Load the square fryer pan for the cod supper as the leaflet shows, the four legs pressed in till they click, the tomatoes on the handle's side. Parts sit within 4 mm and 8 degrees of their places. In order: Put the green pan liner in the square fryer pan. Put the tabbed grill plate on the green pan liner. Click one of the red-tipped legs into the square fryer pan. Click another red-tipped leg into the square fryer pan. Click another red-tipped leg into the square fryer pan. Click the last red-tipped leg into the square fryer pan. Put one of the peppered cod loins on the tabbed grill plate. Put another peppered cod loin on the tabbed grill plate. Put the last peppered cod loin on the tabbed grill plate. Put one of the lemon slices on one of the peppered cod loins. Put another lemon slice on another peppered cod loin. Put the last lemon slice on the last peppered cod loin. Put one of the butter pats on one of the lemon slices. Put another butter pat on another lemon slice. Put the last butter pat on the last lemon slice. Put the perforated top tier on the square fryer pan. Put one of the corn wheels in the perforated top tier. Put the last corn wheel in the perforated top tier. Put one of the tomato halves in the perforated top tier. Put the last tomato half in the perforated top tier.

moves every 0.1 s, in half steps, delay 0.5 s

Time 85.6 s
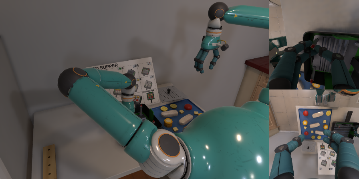C532 R579590444501600500412501452050t500466646i512533647m488533647e650545425 L491658418498598479460518590000t500509644i512488647m488504641e453572373

L498518498t500476485i500527487m500510494
L498510498
L498502498
L500496498
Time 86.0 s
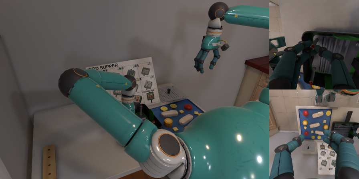C532 R579590443501600500412501452050t500466646i512533647m488533647e650544425 L491660419498598480460518590000t500509643i512487647m488504641e453573374

L500492498
L500492498
hold
hold
